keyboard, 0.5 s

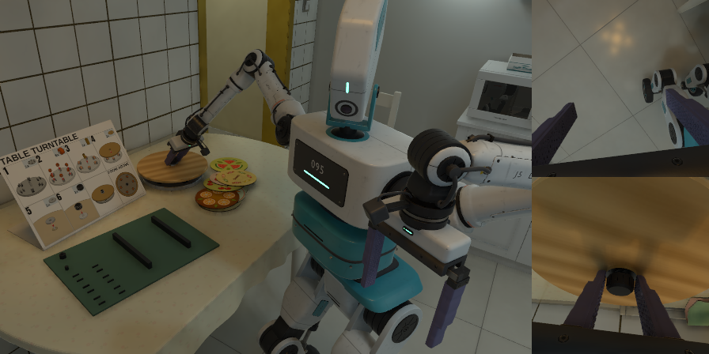R -338 741 1518, -47 77 43, -68 -1 -73, 42. L 231 478 489, 0 100 0, -51 0 86, 128. Base. Camera 820, 2 47 88, 100 -5 0

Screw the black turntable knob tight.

R> d1 r2 z8
